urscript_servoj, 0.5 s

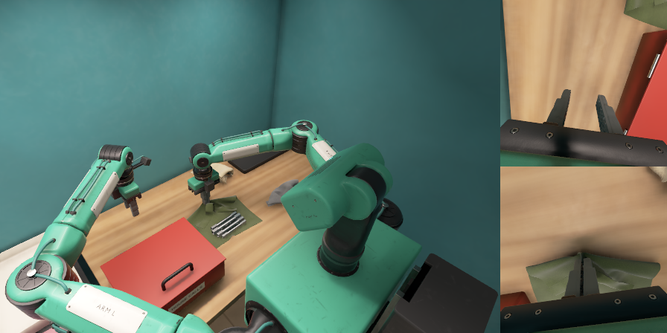R joints 96 25 -99 88 97 -84 62, 628 -89 43, -3 0 -100, -1 -100 0, 2. L joints 95 30 -86 80 93 -97 -40, 682 167 133, 0 -1 -100, -100 -1 0, 40. Torso joints 549. Base. Camera -63 374 841, 56 -56 -61, -69 -72 3
servoj([1.6729, 0.4420, -1.7318, 1.5324, 1.6929, -1.4722, 1.0824]) # right
rq_move(251) # right
servoj([1.6643, 0.5297, -1.4972, 1.3885, 1.6274, -1.6941, -0.6989]) # left
rq_move(163) # left
set_torso([0.549])
set_base([0.000, 0.000, 0.0000])

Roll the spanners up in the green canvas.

servoj([1.6176, 0.3583, -1.7355, 1.2972, 1.8495, -1.5884, 0.9258]) # right
rq_move(248) # right
servoj([1.6629, 0.5300, -1.4975, 1.3898, 1.6269, -1.6925, -0.6980]) # left
set_torso([0.550])
set_base([0.000, 0.000, -0.0001])
